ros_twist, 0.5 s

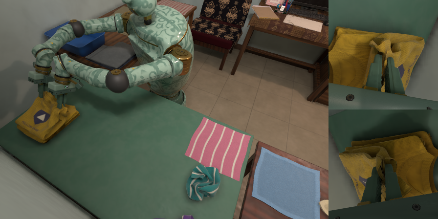R 728 -104 871, 46 23 -86, -77 -38 -51, 8. L 673 25 874, 46 23 -86, 77 38 51, 7. Base. Camera 616 765 1541, -40 -50 -77, -81 58 3

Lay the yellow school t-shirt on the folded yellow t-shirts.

right_twist: {linear: {x: -0.014, y: -0.007, z: -0.052}, angular: {x: -0.14, y: 0.26, z: -0.01}}
right_gripper: {position: 0.005}
left_twist: {linear: {x: -0.016, y: -0.007, z: -0.051}, angular: {x: -0.13, y: 0.25, z: -0.01}}
left_gripper: {position: 0.005}
cmd_vel: {linear: {x: 0.000, y: 0.000}, angular: {z: 0.000}}
